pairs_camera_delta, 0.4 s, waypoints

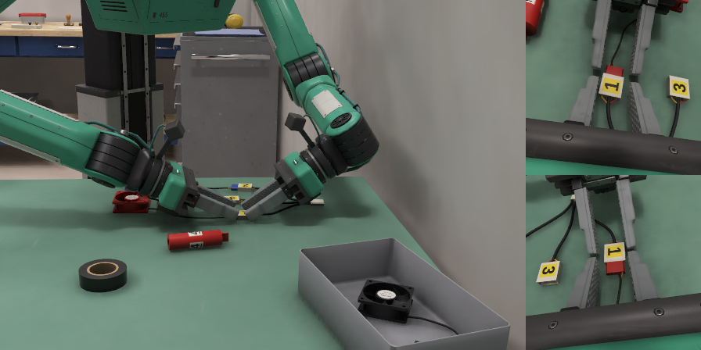R -57 57 1084, 87 39 29, 17 30 -94, 32. L -20 58 1091, -82 57 2, -18 -30 94, 33. Base. Camera 394, 2 -95 -30

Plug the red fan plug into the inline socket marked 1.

R: position x=-3 y=-8 z=-3 | L: position x=+3 y=-8 z=-2 rotation rx=-0.1 ry=+0.0 rz=-0.1 | base forward=+0 left=+0 turn_left=+0.0
